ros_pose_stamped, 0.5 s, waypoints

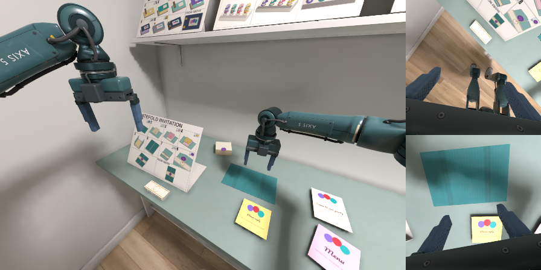R 543 -223 150, 0 1 -100, -34 -94 -1, 80. L 444 230 373, 0 0 -100, 0 -100 0, 110. Base. Camera 120 0 534, 87 0 -50, 0 -100 0
right_pose: {position: {x: 0.5426, y: -0.2231, z: 0.1500}, orientation: {x: -0.985, y: 0.173, z: 0.000, w: 0.003}}
right_gripper: {position: 0.0798}
left_pose: {position: {x: 0.4444, y: 0.2305, z: 0.3728}, orientation: {x: 1.000, y: 0.001, z: 0.000, w: 0.000}}
left_gripper: {position: 0.1100}
base: {forward: 0.0000, left: 0.0000, turn_left: 0.000}

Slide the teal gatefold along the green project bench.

right_pose: {position: {x: 0.5861, y: -0.2263, z: 0.0609}, orientation: {x: -0.970, y: 0.242, z: -0.001, w: 0.003}}
left_pose: {position: {x: 0.4448, y: 0.2305, z: 0.3723}, orientation: {x: 1.000, y: 0.001, z: 0.000, w: 0.000}}
base: {forward: 0.0001, left: 0.0001, turn_left: 0.000}
